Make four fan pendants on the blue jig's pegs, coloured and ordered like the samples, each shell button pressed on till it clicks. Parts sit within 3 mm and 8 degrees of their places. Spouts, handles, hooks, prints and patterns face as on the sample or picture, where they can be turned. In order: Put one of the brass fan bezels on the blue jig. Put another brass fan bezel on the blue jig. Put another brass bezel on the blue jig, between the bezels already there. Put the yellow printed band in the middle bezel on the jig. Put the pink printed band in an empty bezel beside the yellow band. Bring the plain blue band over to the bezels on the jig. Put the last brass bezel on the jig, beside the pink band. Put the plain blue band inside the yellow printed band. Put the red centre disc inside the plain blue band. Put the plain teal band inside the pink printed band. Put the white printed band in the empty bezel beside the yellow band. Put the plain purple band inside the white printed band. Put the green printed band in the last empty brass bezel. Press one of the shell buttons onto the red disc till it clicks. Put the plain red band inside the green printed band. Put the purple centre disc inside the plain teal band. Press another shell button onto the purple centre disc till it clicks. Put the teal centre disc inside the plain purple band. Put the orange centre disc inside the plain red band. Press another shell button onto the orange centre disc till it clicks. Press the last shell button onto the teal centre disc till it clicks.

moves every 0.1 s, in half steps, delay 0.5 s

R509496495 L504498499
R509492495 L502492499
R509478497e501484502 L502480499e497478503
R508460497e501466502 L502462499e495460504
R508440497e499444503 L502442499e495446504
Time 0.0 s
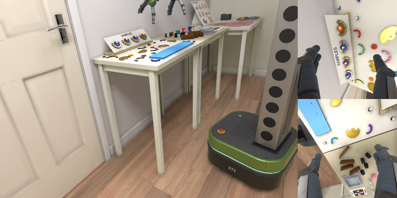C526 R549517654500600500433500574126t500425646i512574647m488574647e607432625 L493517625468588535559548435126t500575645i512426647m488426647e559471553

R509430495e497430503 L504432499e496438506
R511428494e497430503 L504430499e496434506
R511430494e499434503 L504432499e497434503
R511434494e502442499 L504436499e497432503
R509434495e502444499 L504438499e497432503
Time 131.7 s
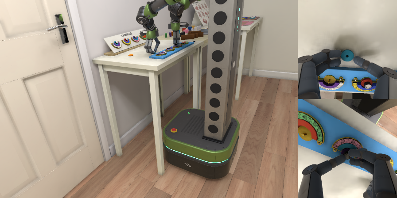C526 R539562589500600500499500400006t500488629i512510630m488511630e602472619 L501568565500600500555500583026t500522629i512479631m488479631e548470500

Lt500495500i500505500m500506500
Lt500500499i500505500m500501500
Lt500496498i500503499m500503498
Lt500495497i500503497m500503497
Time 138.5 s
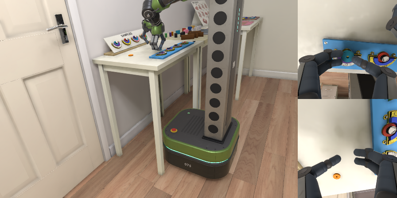C526 R493557577502600500578499438028t500477629i512522631m488522631e581473605 L509560546500600501555499583019t500518629i512482631m488482631e567463497

R460526479498474502500
hold
hold
hold
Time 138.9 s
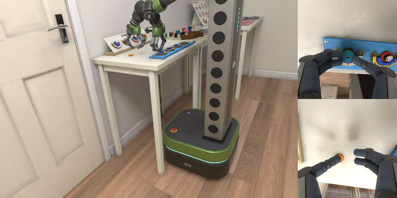C526 R471561568501600501598499479028t500477629i512522631m488522631e561469597 L510561545500600501555499583019t500518629i512482631m488482631e568463498

hold
R502500500
hold
hold
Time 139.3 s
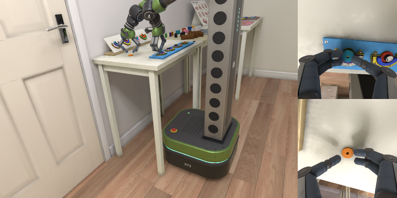C526 R464564564500600501600500493028t500477629i512522631m488522631e549463592 L510561545500600501555499583019t500518629i512482631m488482631e568463498

R502506500 L502504500
R504510500 L502508500
R504514500 L502512502
R504516500 L502512502
R502514500 L502510502500498500500t500490495i500509495m500510495
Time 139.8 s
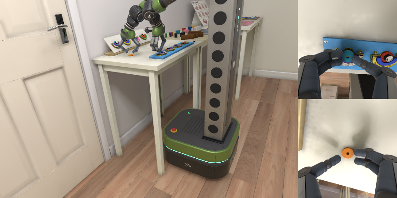C526 R464565564500600500600500494028t500477629i512522631m488522631e549463592 L510561545500600501555499583019t500518629i512482631m488482631e568463498

R504512500 L502508500
hold
L502504500
R502500500500498500500
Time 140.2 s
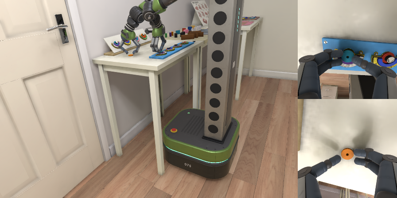C526 R464566564500600500600500494028t500477629i512522631m488522631e547462591 L510562545500600501555499583019t500518629i512482631m488482631e568463498

Rt500503501i500496500m500495500
Rt500504501i500495500
Rt500505500i500495500m500495500
Rt500505500i500495500m500495500
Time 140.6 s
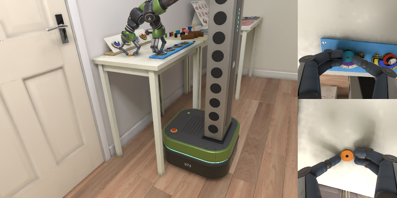C526 R464568564500600500600500494028t500477629i512522631m488522631e545461590 L510564545500600501555499584019t500519630i512483630m488483630e567464498

Rt500502499i500498499m500498499
Rt500506496i500495497m500495497
R502500502t500509494i500494496m500493496
hold
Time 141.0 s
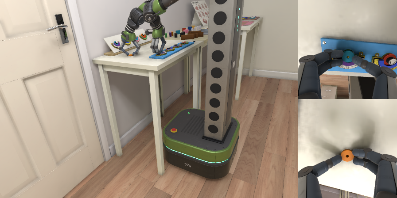C526 R465568564500600500600500495022t500480630i512519631m488519631e545461590 L510564545500600501554499584019t500519630i512483630m488483630e567464498

Rt500509496i500493497m500493497
Rt500509495m500492496
Rt500510495i500492496
hold
hold
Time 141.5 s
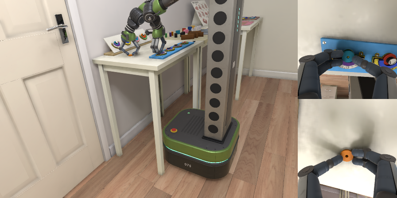C526 R464568564500600500600500495019t500481629i512518631m488518631e545461590 L510564545500600501554499584019t500519630i512483630m488483630e567464498

R502488500
R502474502
R506460504498502500500
R515450507 Lt500488494i500507497m500508497
R535448518500506500500
R560450530500510500500
R593460548500516500500
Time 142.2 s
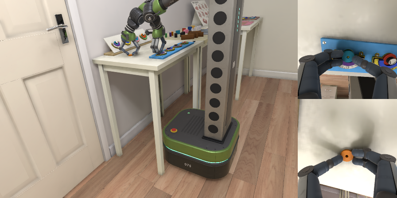C526 R464568564500600500600500495019t500482629i512518631m488518631e545461590 L510564545500600501554499584019t500519630i512483630m488483630e567464498

R623472562500520500500
R645484574500524500500
R658492581500526500500
R664496587500526500500
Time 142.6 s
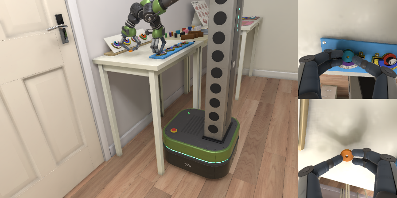C526 R467561565500600500600500493019t500482629i512518631m488518631e554465594 L510564545500600501554499584019t500519630i512483630m488483631e567464498

R664498589500528500500
R666500587500528498500
R664500587502528498500
R664502587502528498500
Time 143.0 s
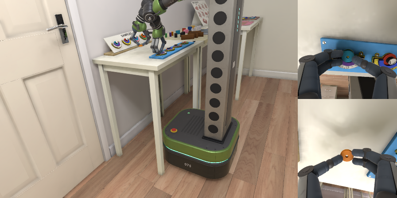C526 R485556574500600500598500482019t500482629i512518631m488518631e574472603 L510564545500600501554499584019t500518630i512483631m488482631e567464498

R664506587502528500500
R660510583500528500500
R652516580500526500500
R631520569500522500500
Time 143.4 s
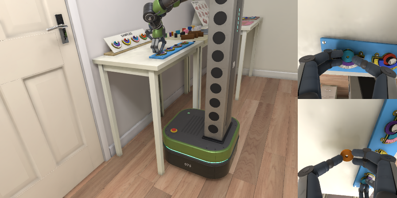C526 R510556588500600499595500468019t500482629i512518631m488518631e599473614 L510564545500600501554499584019t500518630i512482631m488482631e567464499

R606522555500518500500
R573520537
R544516521
R521512511502504498500
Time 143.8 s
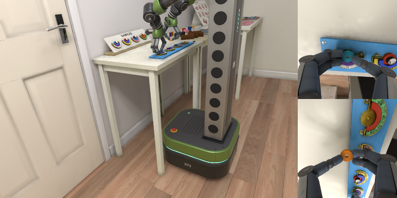C526 R536557601500600500589500454019t500482629i512518631m488518631e621467623 L510564545500600501554499584019t500518630i512482631m488482631e567464499

R508506505502502498500
hold
hold
hold
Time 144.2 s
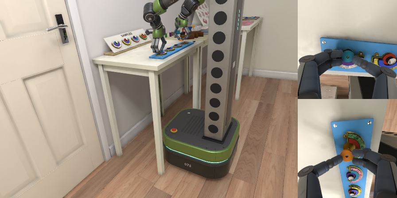C526 R552560610500600499584500446019t500482629i512518631m488518631e634460627 L510564545500600501554499584019t500518630i512482631m488482631e567464498

R500504498
R500510498
R500512498
R500512498
R500510498
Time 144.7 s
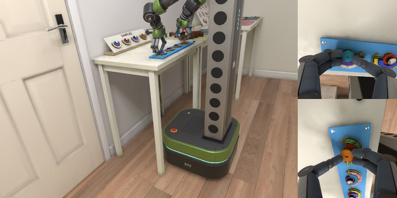C526 R554561611500600500584500445019t500482629i512518631m488518631e636459628 L510564545500600501555499584019t500518630i512482631m488482631e567464498

R500508500
R500506500
hold
hold
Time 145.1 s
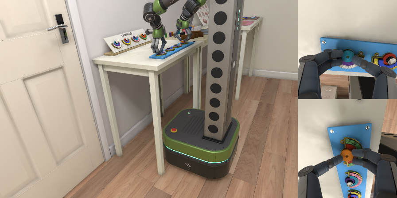C526 R554563611501600500584500445019t500482629i512518631m488518631e635460628 L510564545500600501554499584019t500518630i512482631m488482631e567464498

hold
Lt500489493m500509495
hold
R498502500
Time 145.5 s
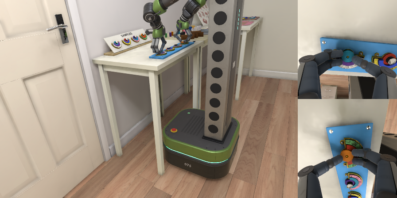C526 R554564611501600500584499445019t500482629i512518631m488518631e634460628 L510564545500600501554499584019t500518630i512482631m488482631e567464498

hold
hold
hold
Rt500505497i500496498m500495498 Lt500494497i500504498m500505498
Rt500501500i500499500m500499500 Lt500500501i500501500m500501500
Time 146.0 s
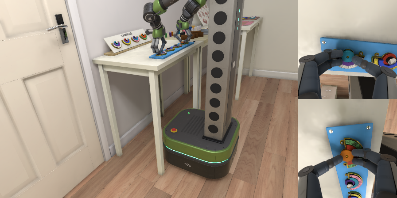C526 R554564611501600500584499445019t500482629i512518631m488518631e634460628 L510564545500600501554499584019t500518630i512482631m488482631e567464498

R498500500500500502500t500498500i500502500m500502500 Lt500502500i500498500m500498500
Rt500497500i500503500m500503500 Lt500503500i500497500m500497500
Ri500503500m500503500 Lm500496500
Li500498500
Ri500502500m500502500 Lt500502500m500499500
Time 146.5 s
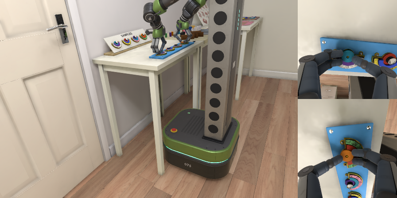C526 R554564611501600500584499445019t500481629i512518630m488518631e634460627 L510564545500600501554499584019t500518629i512482631m488482631e567464498

Lt500502500i500499500
R500496498m500501501 L500496500
R500490498 L500490500
R498480502t500492500i500507500m500508500 L502480502
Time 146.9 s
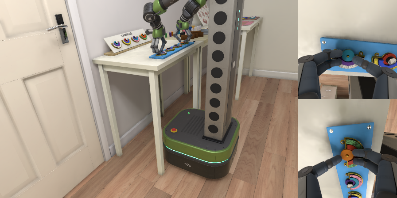C526 R553564611500600500584500445024t500479629i512520630m488520630e634460627 L510564545500600501554499584023t500520629i512480631m488480631e567464498

R496472506500502500500 L504472506
R489468521500510500500 L515468517t500499500
R479468542500520500500 L529468536
R464472567500530502500 L544474555
R452478587500540502500 L557482572500502500500
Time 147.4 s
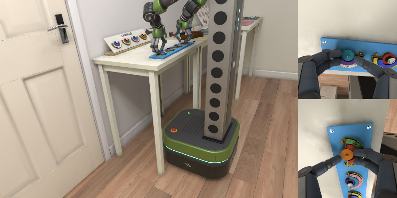C526 R553563611500600500584500445026t500478629i512522630m488522631e634460628 L510563545500600501554499584026t500523629i512479631m488479631e568464498

R445486602502546504500 L566488584
R436492615502550504500 L575492597
R430496625502554504500 L583496607
R423498638500560504500 L592498618
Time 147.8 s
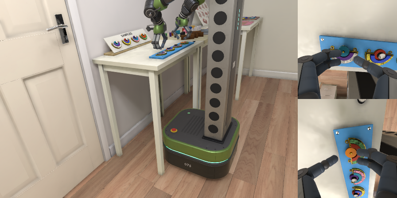C526 R551559614500600500580500440041t500471629i512528630m488529631e637459623 L513558549500600500554500584026t500522629i512479631m488479631e568462494

R416500646500566504500 L603500627
R408500653500570504500 L610498637
R402498655500572504500 L614498641
R396500653500572504500 L616498640
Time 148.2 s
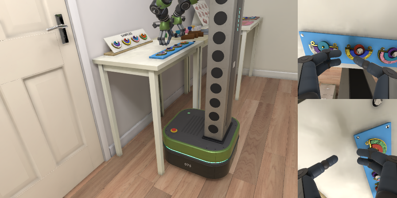C526 R543556629498600500563501423041t500470629i512528630m488529631e633463603 L523556561499600500555501583025t500522629i512479631m488479631e552463479

R392502648500572504500 L614498641500502498500
R385508640500572504500 L614500639
R381516630498570506500 L614504639
R383524612498564506500 L611510635
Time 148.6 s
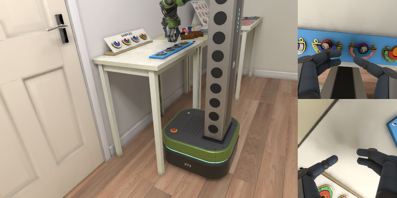C526 R529557652496600500533502406041t500470629i512528630m488529631e613470598 L537556581499600500555501583025t500522629i512479631m488479631e531468484

R398530589498554504500 L607518633
R420530562500542502500 L598524620
R448526536500528502500 L585530600
R471520516 L565530574
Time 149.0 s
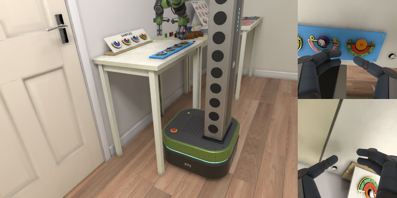C526 R512558675494600502495501400041t500470629i512528630m488529631e587474611 L555557603499600500556501583025t500522629i512479631m488479631e527473506

L543528547
L524520524
R498500496 L511512509
hold
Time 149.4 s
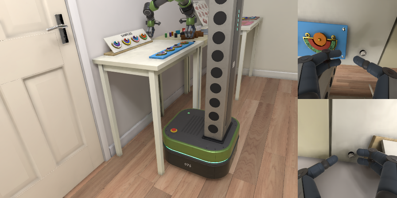C526 R496563689492600502466500406041t500470629i512528630m488529630e561467628 L571560623499600499556501583025t500522629i512479631m488479631e534472530

hold
L500500498
hold
hold
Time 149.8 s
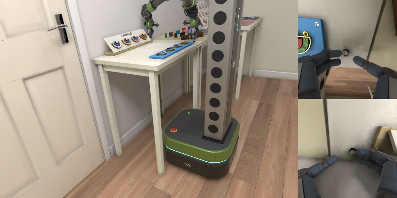C526 R494565691492600503462499407041t500470629i512528630m488529631e553463633 L578564632500600500556501583025t500522629i512479631m488479631e541468545

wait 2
R504496496
L500498496
R504496496
hold
R500496496
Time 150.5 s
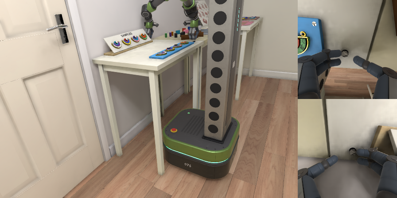C526 R493565691492600503462499407041t500470629i512528630m488529631e553463633 L578565632500600500556500583025t500522629i512479631m488479631e541468546

hold
hold
R500502498 L502506498
R500508498502502500500 L502510498
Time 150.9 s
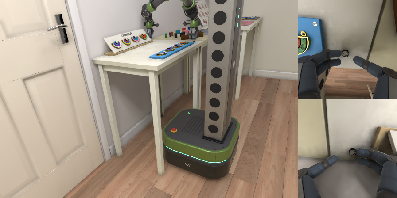C526 R494565690492600503462499407041t500470629i512528630m488529631e553464632 L578565632500600500556500583025t500522629i512479631m488479631e541468546

R500512498 L502514498
R500514498 L500514498500502500500
R500512498 L500512498
R500508498 L500510498
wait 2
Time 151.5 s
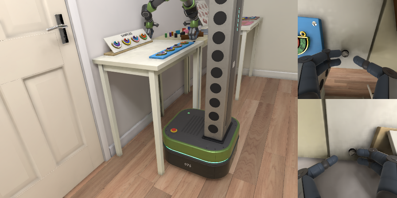C526 R494565690492600503462500407041t500470629i512528630m488529631e553463632 L578565632500600500556500583025t500522629i512479631m488479631e541468546

hold
Rt500504500i500496500m500496500 Lt500496500i500505499m500505499
Ri500495500m500495500 Lt500495500m500506499
Rt500504500m500495500 Lt500495500i500505500
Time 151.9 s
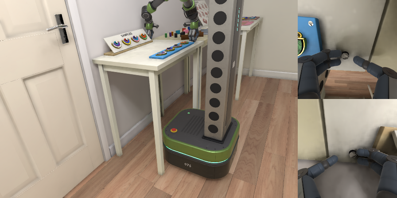C526 R493568690492600504461500408041t500470629i512528630m488529631e551462634 L578568632500600500557500582025t500522629i512479631m488479631e542467548

Rt500504500i500495500m500495500 Lt500495500i500505500m500505500
Rt500504500i500495500m500495500 Lt500495500i500505500m500505500
Rt500504500i500495500m500495500 Lt500495500i500505500m500505500
Rt500504500i500495500m500495500 Lt500495500i500505500m500505500
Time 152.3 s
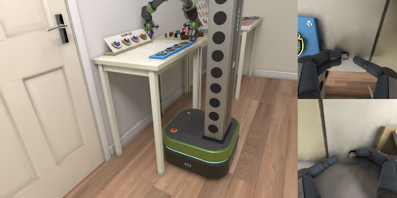C526 R493568690492600504461500408038t500472629i512526630m488527630e550462634 L578568632500600500557500582021t500520629i512481631m488481631e542467548

Rt500504500i500495500m500495500 Lt500499500i500501500m500501500
Rt500504500i500495500m500495500 Lt500496497i500503498m500503498
Rt500504500i500495500m500495500 Lt500497497i500502498m500502498
Rt500504500i500495500m500495500 Lt500496498i500504498m500504498
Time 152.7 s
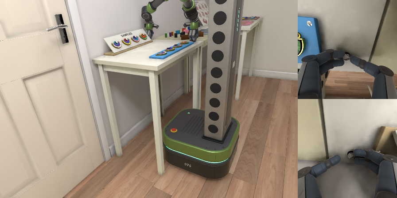C526 R493568690492600504461500408027t500477629i512521630m488521630e550462634 L578568632500600500557500582009t500514629i512487630m488487631e542467548

Rt500504500i500495500m500495500 Lt500496499
Rt500504500i500495500m500495500 Lt500496498
Rt500504500i500495500m500495500
Rt500502499i500499499m500499499 Lt500495497i500505498m500505498
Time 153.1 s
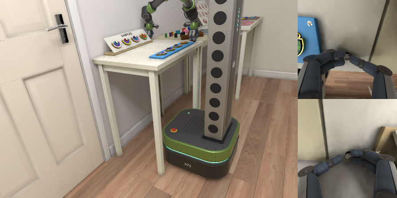C526 R493568690492600504461500408016t500482629i512515630m488515630e550462634 L578568632500600500557500582006t500512629i512488631m488488631e542467548

R502500498t500505496i500497497m500496497
Rt500508494i500495496m500494495 Lt500494497i500506497m500506497
Rm500493496
Rt500508496i500493497m500492496 Lt500493496i500507496m500507496
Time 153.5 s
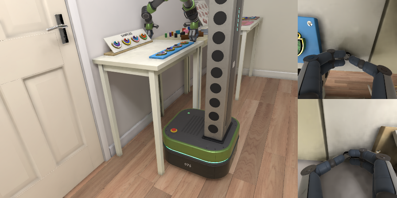C526 R493568690492600504461500408008t500485629i512510631m488511631e550462634 L578568632500600500557500582006t500511629i512488631m488488631e542467548

hold
hold
R500488498i500493496 L502490498t500491495i500508496m500508495
R502474498 L500476496
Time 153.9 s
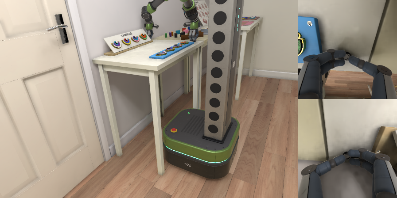C526 R493568690492600504461500408006t500487628i512510630m488511631e550462634 L578568632500600500557500582006t500511629i512488631m488488631e542467548

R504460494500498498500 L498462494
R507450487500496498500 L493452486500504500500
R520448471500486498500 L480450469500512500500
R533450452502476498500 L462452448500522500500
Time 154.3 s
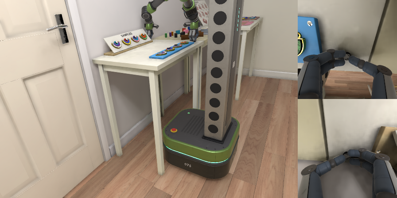C526 R493568690492600504461500408006t500487628i512509630m488511631e550462634 L578568632500600500557500582006t500511629i512488631m488488631e542467548

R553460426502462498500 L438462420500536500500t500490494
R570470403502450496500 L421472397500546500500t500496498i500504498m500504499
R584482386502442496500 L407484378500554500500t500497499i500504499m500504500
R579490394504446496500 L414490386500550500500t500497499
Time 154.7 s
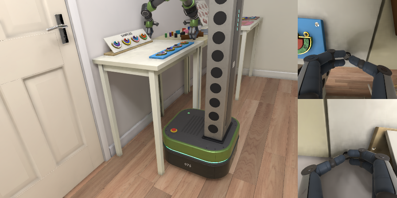C526 R494562690492600503463500407006t500487629i512509630m488511631e554464631 L578562631500600500557500582006t500512629i512488631m488489630e540469545

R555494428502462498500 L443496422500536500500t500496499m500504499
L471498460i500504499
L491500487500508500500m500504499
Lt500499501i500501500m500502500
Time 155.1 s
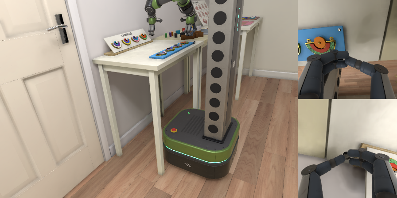C526 R502557679493600503482501402006t500487629i512509630m488511631e570471621 L568557619500600500572500570000t500503624i512495627m488495627e534472531

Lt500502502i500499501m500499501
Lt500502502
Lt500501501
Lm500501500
